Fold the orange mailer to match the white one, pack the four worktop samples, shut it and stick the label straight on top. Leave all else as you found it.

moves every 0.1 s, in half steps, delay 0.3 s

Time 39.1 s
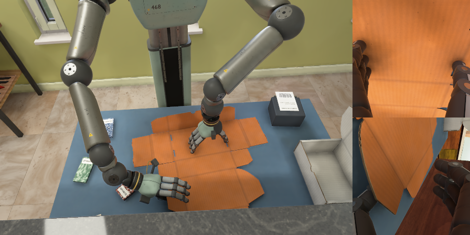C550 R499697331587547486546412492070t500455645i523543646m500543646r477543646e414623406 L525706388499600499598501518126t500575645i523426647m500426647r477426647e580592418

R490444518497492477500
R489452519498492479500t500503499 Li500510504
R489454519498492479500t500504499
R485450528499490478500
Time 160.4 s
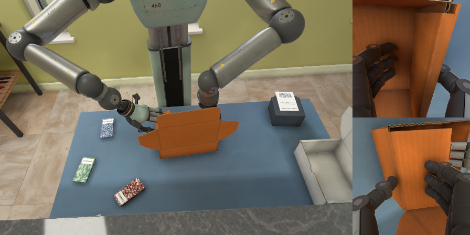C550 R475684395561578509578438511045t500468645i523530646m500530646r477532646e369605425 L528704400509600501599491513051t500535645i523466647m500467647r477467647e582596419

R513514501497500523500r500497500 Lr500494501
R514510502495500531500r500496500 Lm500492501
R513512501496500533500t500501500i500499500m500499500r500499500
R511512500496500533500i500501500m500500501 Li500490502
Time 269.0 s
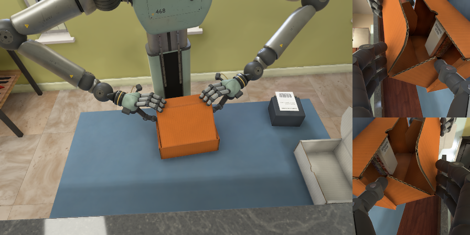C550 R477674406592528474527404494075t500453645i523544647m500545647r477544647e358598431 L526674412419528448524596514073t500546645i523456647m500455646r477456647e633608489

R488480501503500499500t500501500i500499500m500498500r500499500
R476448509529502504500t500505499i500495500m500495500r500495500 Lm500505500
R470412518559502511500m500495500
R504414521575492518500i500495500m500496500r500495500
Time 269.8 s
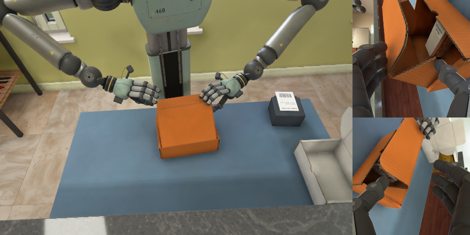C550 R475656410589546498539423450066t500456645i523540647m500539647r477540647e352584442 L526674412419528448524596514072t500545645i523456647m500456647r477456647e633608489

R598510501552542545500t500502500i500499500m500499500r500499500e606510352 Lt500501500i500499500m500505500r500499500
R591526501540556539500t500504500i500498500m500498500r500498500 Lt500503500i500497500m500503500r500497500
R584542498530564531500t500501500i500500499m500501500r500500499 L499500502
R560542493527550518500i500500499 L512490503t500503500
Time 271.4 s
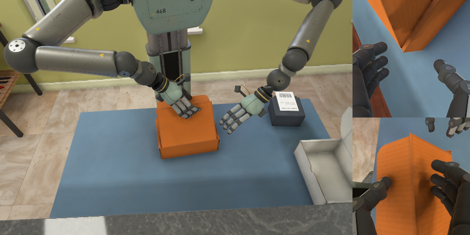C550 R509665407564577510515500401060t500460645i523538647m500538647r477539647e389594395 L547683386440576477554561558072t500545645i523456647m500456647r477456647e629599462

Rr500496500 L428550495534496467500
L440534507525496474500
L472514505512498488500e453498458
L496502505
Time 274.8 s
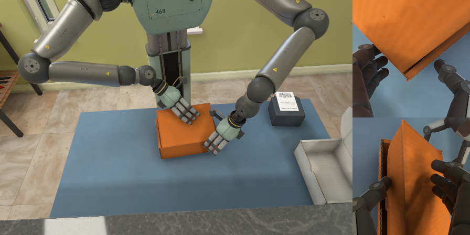C550 R508680409570567474514452413060t500460645i523538647m500538647r477542647e383614406 L533697382465594503563521575072t500545645i523455647m500456647r477456647e606602431

R499500502502500501500r500492499
R499492506519500502500r500491499
R498486510539500506500 L503496503i500506499
R496484509549500508500r500489499 L522480494
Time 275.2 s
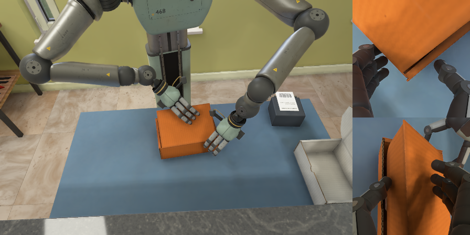C550 R508680409570567474514452413060t500460645i523538647m500538647r477542647e383614407 L533697382465594503563521575072t500545645i523455647m500456647r477456647e606602431

R496486509550500511500t500501500r500488499e526450461 L544464484
R494490513546500509500t500499500r500487499e522458470 L553460493i500501500
R497492512542500508500t500498500r500487499e520472478 L549466508i500497500
R497494512539500506500r500488499 L546472516i500496501
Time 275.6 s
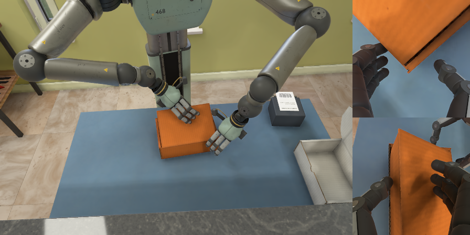C550 R508677410567575496516481403058t500462645i523538647m500538647r477542646e386604399 L537693380465594503563521575072t500545645i523460646m500456647r477456647e608599432

R498494510536500507500r500490500 L548472521497500501500t500498500i500502500m500502500r500502500
R498502514530500507500r500493500 L558474543487496510500t500495500i500507500m500505500r500505500
R499508522523500503500r500496500 L568478569475494517500t500491500i500511500m500508500r500509500
R500514526513500501500r500499500 L575480588469492521500t500489500i500512500m500511500r500511500
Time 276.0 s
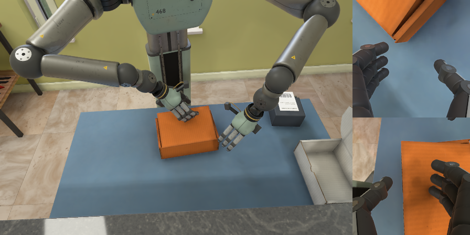C550 R507676412562576518516510402059t500461645i523538647m500538647r477533646e389600396 L548687383465594502563522575072t500545645i523458647m500456647r477456647e615595439

R500518524r500501500 L575478592466492522500t500488500i500512500m500512500r500512500
R499520517r500502501 L576478590465492524500t500488500i500506500m500512500r500512500
R498518505r500503501 L580478592465490526500t500489500i500505500m500511500r500506500
R497516501r500504501 L583480593462490527500t500495500i500504500m500505500r500505500
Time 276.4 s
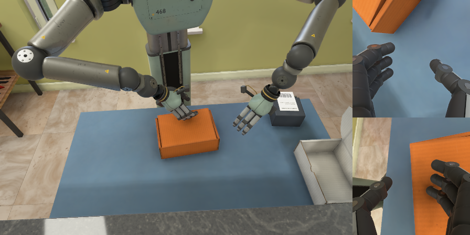C550 R507678417561575526516520403060t500461645i523538647m500538647r477531646e390601396 L564682399453586480554546570052t500535645i523471647m500466647r477467647e634593474

R499514502r500505501 L585480594462490527500t500499500i500501500m500501500r500501500
R500510500r500506501 L584480592464492528500t500495499i500503500m500502500r500504500
R498504499r500506500 L584480592464492528500t500498500i500501500r500501500e477462586
R498504499r500507501 L586482592463490530500e480478565
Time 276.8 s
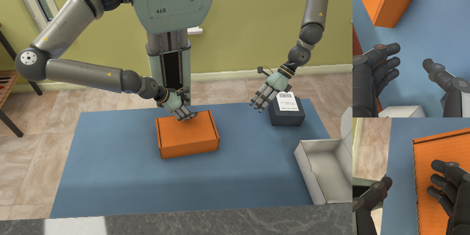C550 R507682418561575526516520403060t500461645i523538647m500538647r477533647e391604396 L582678419440566455538573557035t500527645i523476647m500475647r477474647e636583513

Rr500509501 L583482589463490530500t500494498i500503499m500504499r500503499
Rr500510501 L568488578470494524500t500499500i500501500m500501500r500501500
Rr500511501 L539496550481498513500i500500501
Rr500511501 L518500523490498509500t500502501i500499500m500499500
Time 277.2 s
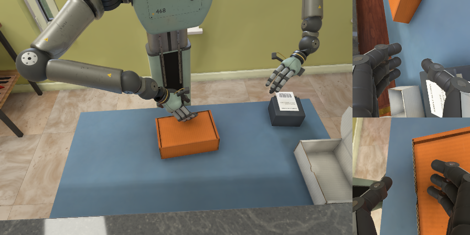C550 R507682418561575525516520403060t500461645i523538647m500538647r477533646e391604396 L602672440432535435516593533028t500523644i523478646m500478646r477477646e631577528

Rr500512501 L513502515493498506500i500499500m500499500
Rr500513501 L512502516493500506500
Rr500514501 L514500517493498506500
Rr500515501 L516500518494498504500
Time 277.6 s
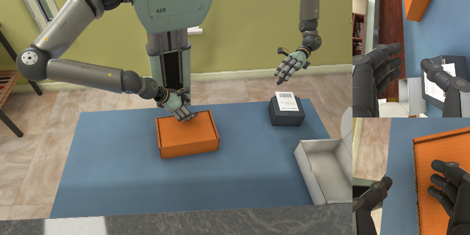C550 R507682418561575526516520403060t500461645i523538647m500538647r477533646e391604396 L607672446431526432511596526029t500524645i523477646m500478647r477477647e631580527

Rr500516501 L517502516494498504500e512524462
Rr500516501 L515500515494498504500e518532438
Rr500517501 L517500516494498504500e516538433
L512496516493498506500e509548440
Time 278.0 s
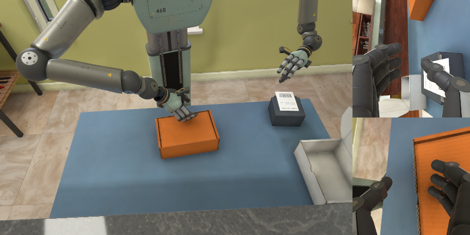C550 R507682418561575526516520403060t500461645i523538647m500538647r477535646e391604396 L611672449431520430507597521029t500524645i523477647m500477647r477477647e633584523

Rr500518501 L501498512495500507500e503544464
L495506507496502505500e496534489
Rr500518501 L497510503e495526502
Rr500518501 L499512502e495520507
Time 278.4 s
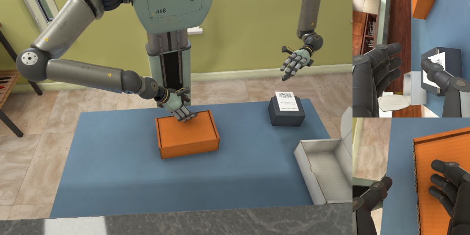C550 R507682418561575526516520403060t500461645i523538647m500538647r477536646e391604396 L614673453431515429503598517029t500524645i523477647m500477647r477477647e635592512

L499512502e496518509
Rr500518501 L499512502e496518509
L501510503e496520509
Rr500518501 L499510502497500501500e492522508
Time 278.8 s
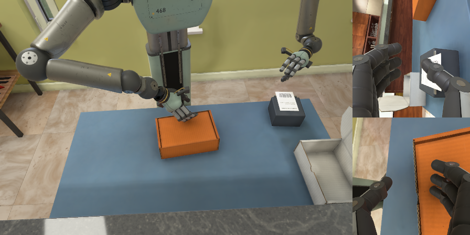C550 R507682418561575526516520403060t500461645i523538647m500538647r477537646e391604396 L614676453430513429503599516029t500524645i523477647m500477647r477477647e634597513

Rr500518501 L499512502e492524508
Rr500518501 L499512502e493520510
L501512503e493518510
L499512502e495520507
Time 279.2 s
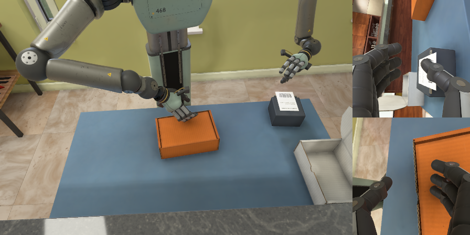C550 R507681418561575525516520403060t500461645i523538647m500538647r477538646e391604396 L614678454431512429502599515029t500524645i523477647m500477647r477477647e633601515

Rr500518501 L499510502e495520507
L499510502499498502500e492522509
L501512503e491524511
L499512502498500499500e492524509
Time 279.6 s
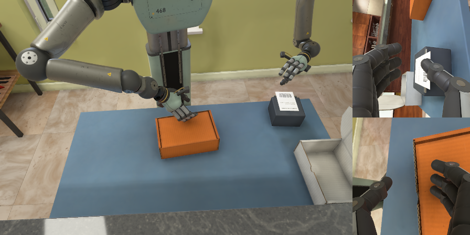C550 R507681418561575525516520403060t500461645i523538647m500538647r477538647e391603396 L614681454431512429502599515029t500524645i523477647m500477647r477477647e631605516

Rr500519500 L501512503e491522511
L499508502500500500500e493516506
hold
hold
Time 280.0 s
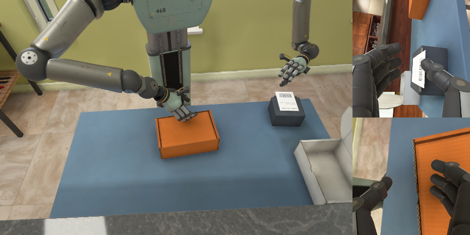C550 R507681418561575525516520403060t500461645i523538647m500538647r477538647e391604396 L615684455431511429501599514029t500524645i523477647m500477647r477477647e629610518

hold
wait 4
R499502497 L501522478
R499496497r500519500 L502542460t500498500i500502500m500502500r500502500e481548498
R500488496 L501532457t500496500i500505500m500505500r500505500e488530497
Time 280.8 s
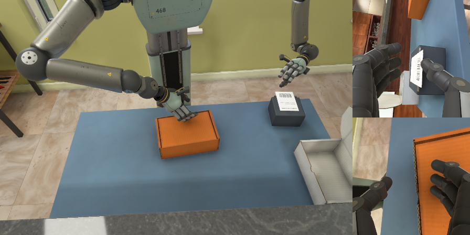C550 R507681418561575525516520403060t500461645i523538647m500538647r477538647e391604396 L615685455431511428501599514029t500524645i523477647m500477647r477477647e629611518

R495484491500500500500t500502500i500498500m500498500r500506500 L499510467t500495500e502498495
R480486467489500500500r500493499 L496498479t500495500i500505500m500505500r500505500
R463490436478500501500 L497496492t500495500i500505500m500505500r500505500
R456492422472500503500t500501500r500490500e471468511 L497498497t500495500i500505500m500505500r500505500
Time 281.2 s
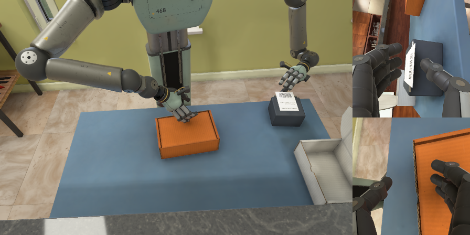C550 R507680417561575525515520403060t500461645i523538647m500538647r477553647e390602396 L616691447431510428500599514025t500522645i523480647m500480647r477479647e626617517

R455492419470500504500r500490500e473468512 Lt500495500i500505500m500505500r500505500
R457494420472500505500r500495500e475474513 L499498497t500495500i500505500m500505500r500505500
R457494420472502505500r500495500 L499498497t500495500i500505500m500505500r500505500
R457494420472502505500r500497500 L497498497t500495500i500505500m500505500r500505500
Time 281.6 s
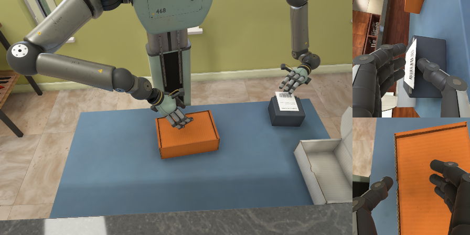C550 R499678403559579513515504401057t500462645i523536647m500536647r477543647e384596399 L616691445431511428501599514014t500517645i523485647m500485647r477485647e627616517

R457494420470500504500 L497498497t500495500i500505500m500505500r500505500
R456494422469500506500 L496490498t500495500i500505500m500505500r500505500
R458494427473500506500 L497482501t500495500i500505500m500504500r500505500
R474496456483500504500 L499474502t500497498i500502499m500502499r500502499
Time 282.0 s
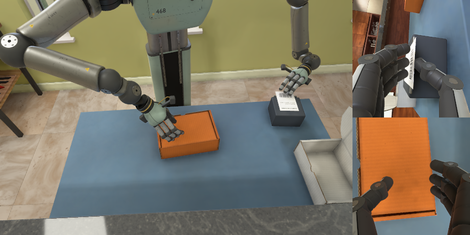C550 R490677384556582495515484402057t500462645i523536647m500536647r477537647e378593403 L616691444431511428501599514003t500511645i523491647m500491647r477490647e627615516

L497470501t500492496i500504498m500505498r500503498
R497500501 L498462504t500486493i500506497m500508496r500506497
L499458502t500486493
L499472502m500510496r500506498
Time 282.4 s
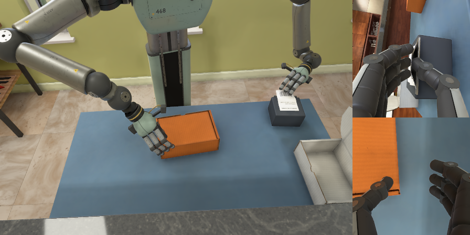C550 R484676371554582482516469406057t500462645i523536647m500536647r477537647e376592405 L615686443431511428501599514000t500509645i523495646m500493647r477495646e630610516

L497490501m500512495r500503499
Li500501500m500514494
Lt500490495i500502499
hold
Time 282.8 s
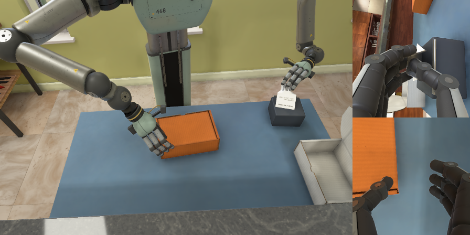C550 R484676372554582482516469406057t500462645i523536647m500536647r477537647e376592405 L616680443431511428501599514000t500505643i523499644m500492647r477499645e632603516

Li500502499
R497498503
R494498504 Lm500514494
R494498504 Lm500515493
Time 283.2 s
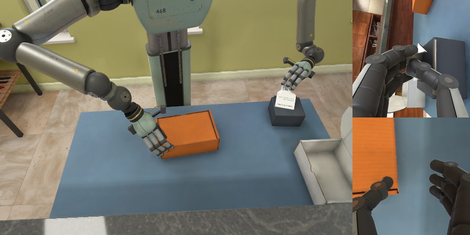C550 R484676372554582482516469406057t500462645i523536647m500536647r477537647e376592405 L615680443431511428501599514000t500505643i523501644m500492647r477499644e632604516

hold
hold
Lr500500501
L497492501500498500500
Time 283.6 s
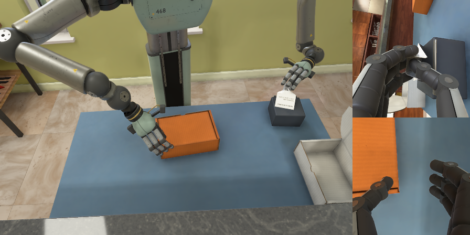C550 R483676372554582482516469406057t500462645i523536647m500536647r477537647e375592405 L615680443431511428501599514000t500505643i523501644m500492647r477499645e632604516

L491458500501496498500
L477428497501492498500
L449442486501490498500
L418472477503490497500
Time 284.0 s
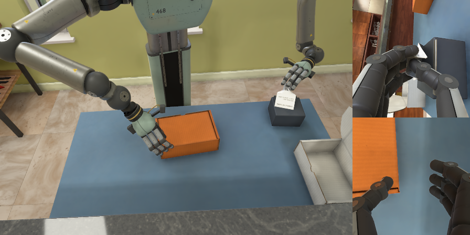C550 R483676372554582482516469406057t500462645i523536647m500536647r477537647e375592405 L615679443432511428501599514000t500505643i523501643m500492647r477499645e633599516

L405490472503490497500
L405496472501490498500
L405498472501490498500
L405498472501492498500
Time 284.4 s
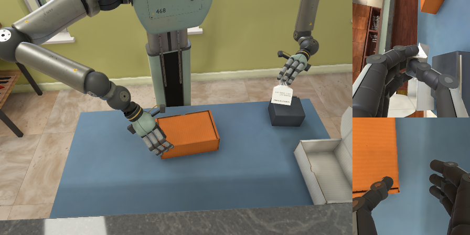C550 R483676372554582482516469406057t500462645i523536647m500536647r477537647e375592405 L603669439437514423502599516000t500505643i523501643m500492647r477499645e635584514

L405500473501492498500t500491496m500516492r500500499
L407500472501490498500
L405500472501490498500
L405498472501490498500
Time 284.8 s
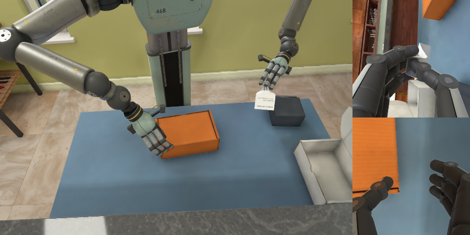C550 R483676372554582482516469406057t500462645i523536647m500536647r477537647e375592405 L580669431444515418501599517000t500505643i523501643m500492647r477499645e635586514

L405498472501490498500
L407500472501490498500
L408500471500490500500
L407500472500490500500
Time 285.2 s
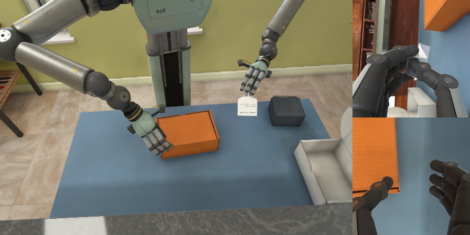C550 R483676372554582482516469406057t500462645i523536647m500536647r477537647e375592405 L562670425451515414501599517000t500505643i523501643m500492647r477499645e633599516

L405500472500490500500
L405500472498490499500i500502499m500517492r500499501e443606497
L407500472498490499500
L407500472498492499500
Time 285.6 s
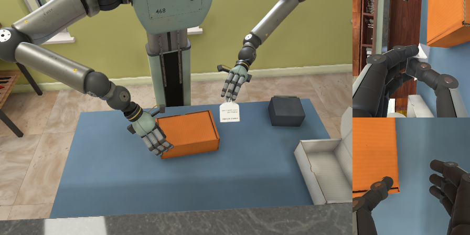C550 R483676372554582482516469406057t500462645i523536647m500536647r477537647e375592405 L542670418458516411500599517000t500505643i523501643m500492647r477499645e624621518

L405500472498492499500
L408500471497490501500i500499500r500501500
L410500471497490501500
L413500475497490501500
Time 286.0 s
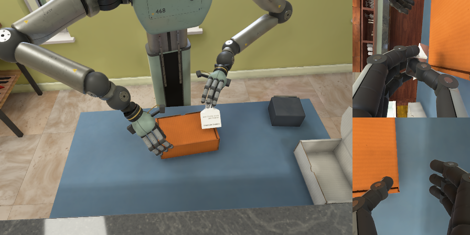C550 R483676372554582482516469406057t500462645i523536647m500536647r477537647e375592405 L521670411464514408499599515000t500505643i523503643m500492647r477498645e606643517

L446500485
hold
hold
L505498504
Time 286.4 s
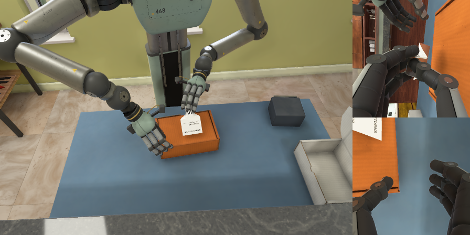C550 R483676372554582482516469406057t500462645i523536647m500536647r477537647e375592405 L502670405471512405498599513000t500505643i523502643m500492647r477499645e585657515

L503500503502500501500
L501508503508500501500t500492497i500501500m500518491
R503498503 L501516503516500503500e504500491
R518498508 L501522503521500503500
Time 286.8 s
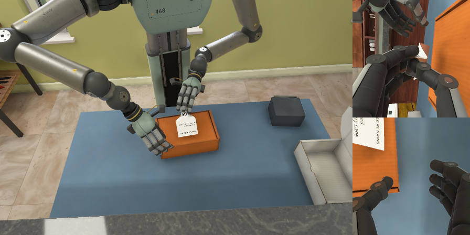C550 R483676372554582482516469406057t500462645i523536647m500536647r477537647e375592405 L502670405471513405498599514000t500505643i523502643m500492647r477499645e585657515

R534498513 L501520503521500503500
R542498514e529502473 L501516503521500503500
R541498516e534498471 L501510503520500504500
R541498516500502500500e534502473 L501506503520500504500
